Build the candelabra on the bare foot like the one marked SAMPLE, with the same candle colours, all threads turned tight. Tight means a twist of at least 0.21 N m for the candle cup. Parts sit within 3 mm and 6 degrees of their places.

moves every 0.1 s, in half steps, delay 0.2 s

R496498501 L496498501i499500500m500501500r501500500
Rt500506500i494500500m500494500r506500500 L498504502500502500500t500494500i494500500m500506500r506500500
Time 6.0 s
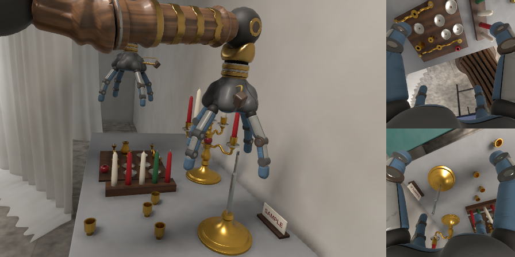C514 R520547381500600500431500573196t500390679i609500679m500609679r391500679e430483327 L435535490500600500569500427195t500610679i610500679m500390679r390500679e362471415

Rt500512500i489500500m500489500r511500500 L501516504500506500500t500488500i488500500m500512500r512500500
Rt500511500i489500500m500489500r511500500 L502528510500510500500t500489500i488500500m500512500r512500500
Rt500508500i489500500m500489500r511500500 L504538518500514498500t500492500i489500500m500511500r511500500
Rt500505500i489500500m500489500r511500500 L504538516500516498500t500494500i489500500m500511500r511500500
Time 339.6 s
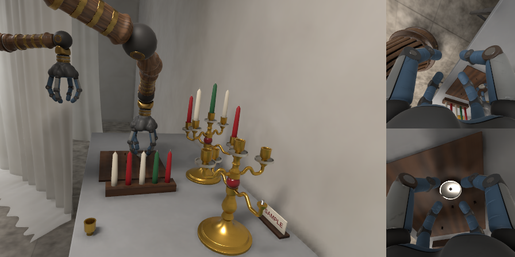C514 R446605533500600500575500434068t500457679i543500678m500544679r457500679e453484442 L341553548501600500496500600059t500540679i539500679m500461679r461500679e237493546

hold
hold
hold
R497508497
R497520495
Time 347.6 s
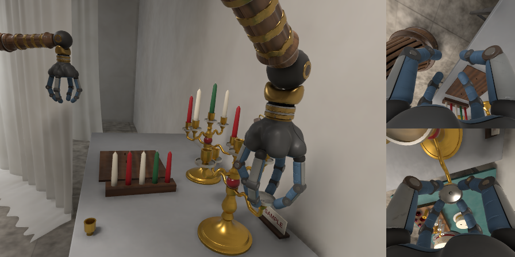C514 R545566370501600500575499434049t500466679i535500678m500535679r466500679e469447313 L341553547500600500496500600059t500540679i539500679m500461679r461500679e237494546

hold
hold
hold
R498500500
Rt500507497i492499497m500490496r509501497
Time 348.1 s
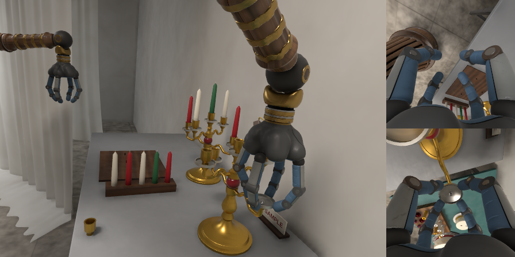C514 R545567370501600500575499434049t500466679i535500678m500535679r466500678e470448314 L341553547500600500496500600059t500540679i539500679m500461679r461500679e237494546

Rt500499500i499500500m500499500r501500500
R498498498i501500500m500501500r499500500
Rt500499500i501500500m500501500r499500500
Rt500498500i502500500m500502500r498500500
Rt500498500i502500500m500503500r498500500
Rt500493500i508500500m500508500r493500500
Ri506500500m500507499
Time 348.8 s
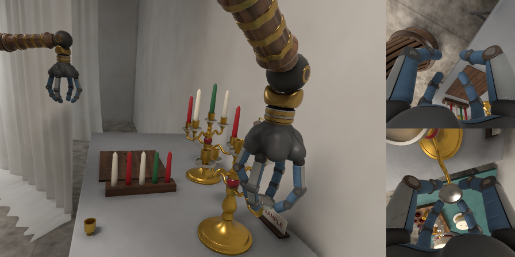C514 R545567370501600500575499434054t500463679i537500679m500537680r463500679e470448314 L341553547500600500496500600059t500540679i539500679m500461679r461500679e237494546

Rm500504499
hold
R496496501
hold
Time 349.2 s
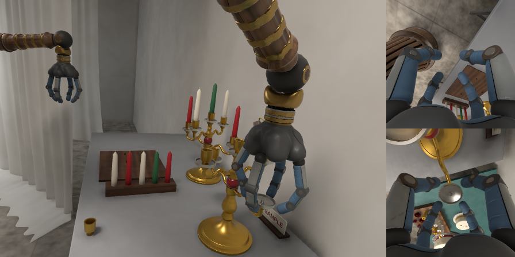C514 R545567370501600500575499434068t500456679i543500679m500544679r457500679e470448314 L341553547500600500496500600059t500540679i539500679m500461679r461500679e237494546

R498486500
R496468499
R483460496500494500500
R463466490500482500500e484470477
R438484481500472500500e473472461
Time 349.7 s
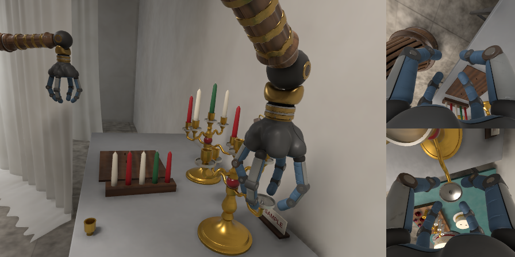C514 R545564370501600500575499434068t500456679i543500679m500543679r457500679e469446313 L341553547500600500496500600059t500540679i539500679m500461679r461500679e237494546

R418504472500466500500e467484452
R407526468500464500500e462496449
R407544470500466502500e465506457
R410554475500466502500e471518464
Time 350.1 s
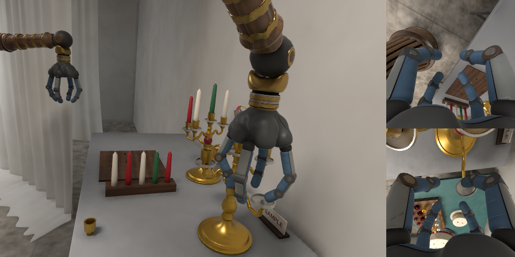C514 R532561366502600500586499449068t500456679i544500679m500544679r457500679e463440304 L341553548500600500496500600059t500540679i539500679m500461679r461500679e237493546

R411556479500464502500e474520469
R408552492500464502500e481516478
R404544512500464500500e489514488
R401532527498464500500e497512497
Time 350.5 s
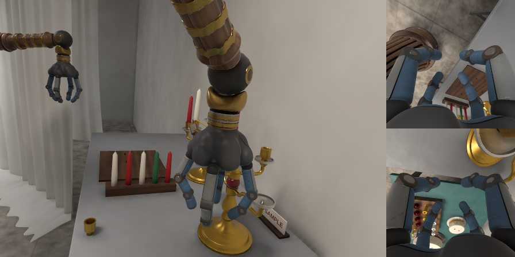C514 R512572360501600501597499475068t500456679i543500679m500544679r457500679e455442295 L341553548500600500496500600059t500540679i539500679m500461679r461500679e237493546

R400526537498464502500e505512505
R401524541500464502500e508514508
R403522543500464500500e513518511
R404520545500464500500e517520519
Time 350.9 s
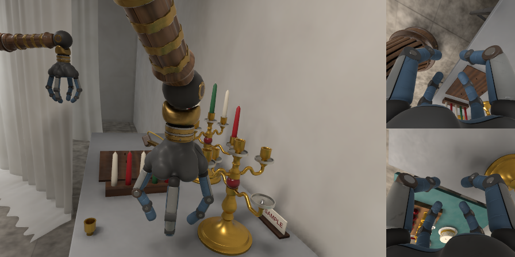C514 R491581366501600500600499503068t500456679i543500679m500544679r457500679e454445293 L341553547500600500496500600059t500540679i539500679m500461679r461500679e237494546

R404520545500464502500
R405520544500464502500
R407520542500464500500
R410522537498464500500e527538537
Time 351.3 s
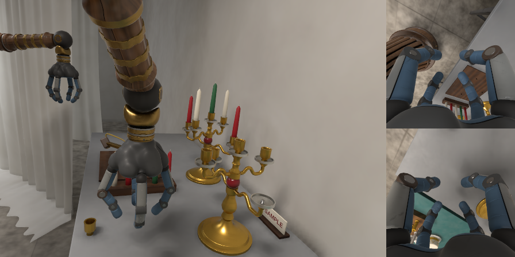C514 R470586376501600501595499531068t500456679i543500679m500544679r457500679e456450296 L341553548500600500496500600059t500540679i539500679m500461679r461500679e237494546

R415524534498464500500e530536540
R421526530500464502500
R428530527500464502500e507560521
R445534519500470500500e492572510
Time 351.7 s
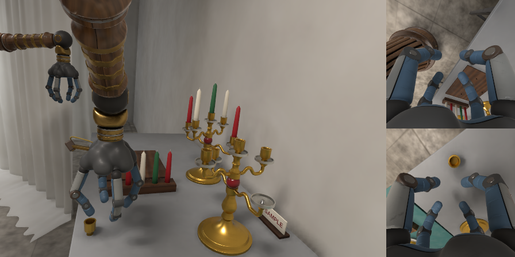C514 R450591385501600500582499557068t500456679i543500679m500544679r456500679e461458302 L341553548500600500496500600059t500540679i539500679m500461679r461500679e237493546

R465534510500480500500e496552511
R486526503500490500500
R496512499
hold
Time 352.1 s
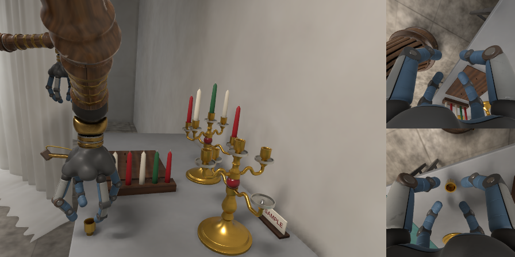C514 R438599389500600500567500574068t500456679i544500679m500544679r457500679e461471306 L341553548500600500496500600059t500540679i539500679m500461679r461500679e237494546

hold
hold
hold
hold
R500500498
